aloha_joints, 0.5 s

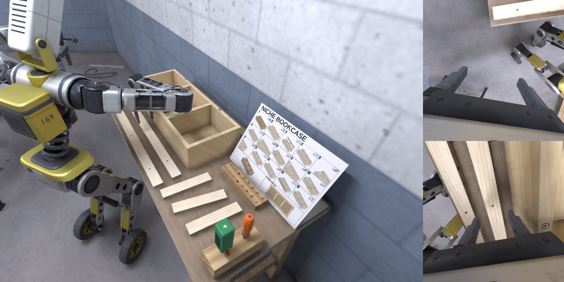R joints 73 53 -88 131 74 -89 23, 315 -169 94, 1 -1 -100, 82 -57 1, 60. L joints 138 73 -121 124 110 -96 -7, 330 300 272, 0 0 -100, -82 -57 0, 110. Torso joints 360. Base. Camera -441 -876 810, 68 30 -66, 41 -91 1
[2.414, 1.277, -2.104, 2.169, 1.913, -1.676, -0.117, 1.00, 1.270, 0.917, -1.529, 2.291, 1.294, -1.547, 0.405, 0.55, 0.360, 0.000, 0.000, 0.000]

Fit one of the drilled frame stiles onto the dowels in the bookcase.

[2.414, 1.277, -2.104, 2.169, 1.913, -1.675, -0.118, 1.00, 1.203, 0.897, -1.568, 2.240, 1.209, -1.488, 0.388, 0.55, 0.360, 0.000, 0.000, 0.000]
